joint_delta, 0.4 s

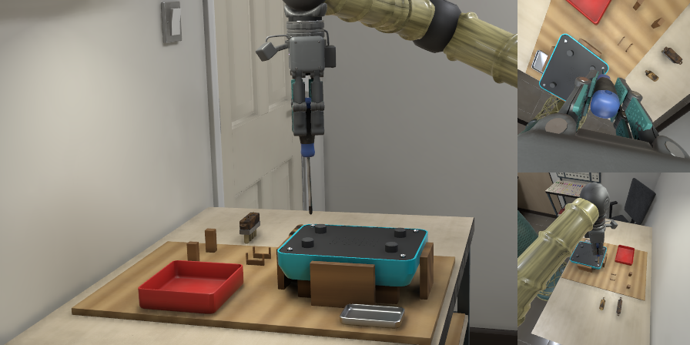R joints 114 33 90 101 -67 -99 -125, 679 -40 1124, 0 1 -100, 27 -96 -1, 30. Torso joints 530. Base. Camera 394 1362 1339, 25 -95 -20, -97 -25 -4

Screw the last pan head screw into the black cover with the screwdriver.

R492501499507493506505470 B500500500
